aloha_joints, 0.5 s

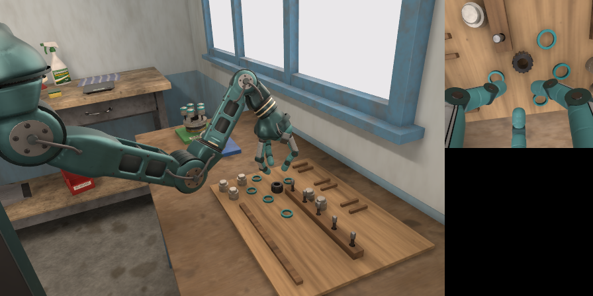R joints -20 49 90 -34 -109 -144, 589 124 69, 0 0 -100, -82 58 0, 38, tips 0 -27 153, 23 13 153, -24 14 153. Torso joints 473. Base. Camera 286 -580 498, 20 88 -43, 96 -27 -10
[-0.351, 0.848, 1.564, -0.594, -1.900, -2.521, 0.25, 0.000, -0.027, 0.153, 0.023, 0.013, 0.153, -0.024, 0.014, 0.153, 0.473, 0.000, 0.000, 0.000]

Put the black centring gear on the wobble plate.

[-0.337, 0.841, 1.566, -0.591, -1.906, -2.517, 0.26, 0.000, -0.027, 0.153, 0.023, 0.014, 0.153, -0.024, 0.014, 0.153, 0.473, 0.000, 0.000, 0.000]
